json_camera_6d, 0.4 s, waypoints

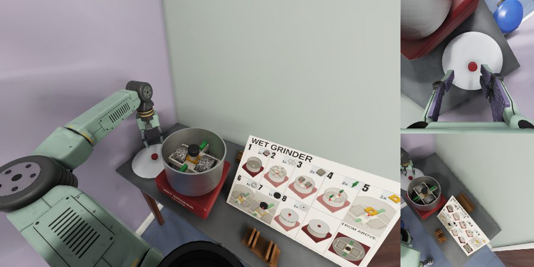R -223 36 645, 0 79 62, -93 22 -28, 56. Base. Camera 581, 0 -78 -62
{"arm": {"position": [-0.223, 0.036, 0.645], "rotation": [0.359, 0.575, -0.735, -0.933, 0.224, -0.281], "gripper": 0.056}, "base": [0.000, 0.000, 0.000]}

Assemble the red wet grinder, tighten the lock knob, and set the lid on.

{"arm": {"position": [-0.248, 0.095, 0.707], "rotation": [0.465, 0.550, -0.693, -0.885, 0.293, -0.361], "gripper": 0.056}, "base": [0.000, 0.000, 0.000]}
